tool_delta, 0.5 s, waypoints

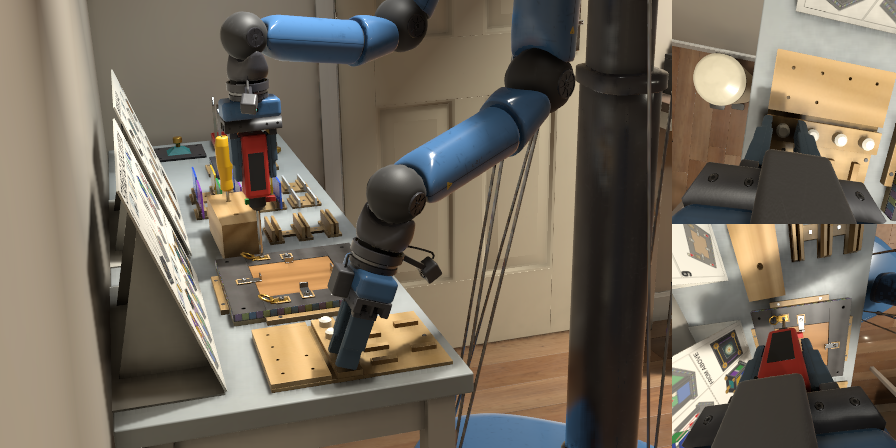R -155 407 1471, 0 100 0, 96 0 28, 46. L -15 554 1088, -34 94 -8, -23 0 97, 32. Base. Camera 585, -2 33 95, 100 5 0

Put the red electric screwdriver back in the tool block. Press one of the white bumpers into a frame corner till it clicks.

R500500508500500502490 L500499502500500499471 B500500500
